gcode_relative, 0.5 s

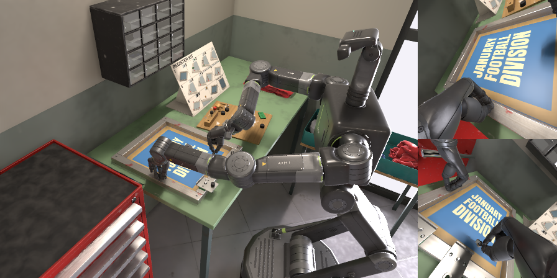R 469 -62 92, 0 0 -100, 96 -29 0, 0, tips 15 41 124, 16 55 125, 7 45 63, -10 43 56, -22 42 51. L 653 94 40, -7 15 -99, -49 86 16, 0, tips 12 -45 122, 21 -44 123, 5 -49 124, -12 -51 122, -28 -88 110. Base. Camera 336 986 975, 12 -78 -61, -98 -19 5

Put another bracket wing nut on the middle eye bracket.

T1 G91 G1 X0.2 Y14.1 Z-7.7 A0.0 B-0.1 C-1.6 S0.3
T2 G91 G1 X0.0 Y0.0 Z0.0 A0.0 B0.0 C0.0 S0.6
